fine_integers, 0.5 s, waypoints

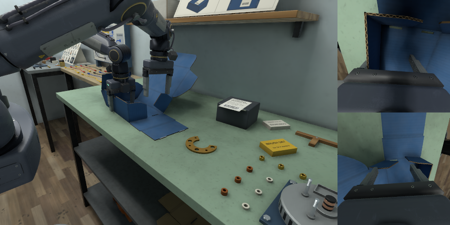R 582 -120 100, -9 0 -100, -99 6 9, 92. L 512 40 15, 1 10 -99, 100 -5 1, 89. Base. Camera 120 -695 315, 62 68 -38, 74 -67 0
58154,-12013,9953,21130,-22362,-1023,9164,51205,4012,1517,-22254,-21187,-1204,8923,0,0,0

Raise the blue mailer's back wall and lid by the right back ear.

53765,-11729,8652,21163,-22382,-999,9039,51026,4029,537,-22073,-21006,-866,8957,-18,-8,-1
